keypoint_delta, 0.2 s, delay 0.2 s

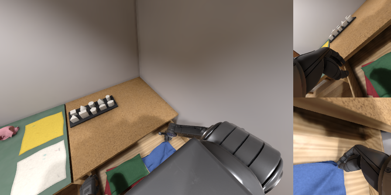R 156 806 291, -6 88 -47, 10 47 88, 0, tips 11 37 104, 19 42 105, 3 44 106, -11 44 103, -24 45 93. L -255 665 27, -9 99 14, 54 17 -82, 22, tips 12 -22 105, 18 -56 105, 3 -57 105, -11 -57 102, -23 -59 92. Base. Camera 1496, 0 72 69, 100 0 0

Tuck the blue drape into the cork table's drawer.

R500500500497486474503514526t501482500i499517499m501516500r501515499l501515499 L500500500503501496498499504t500500500i500500500m500500500r500501500l500500500 B500500500
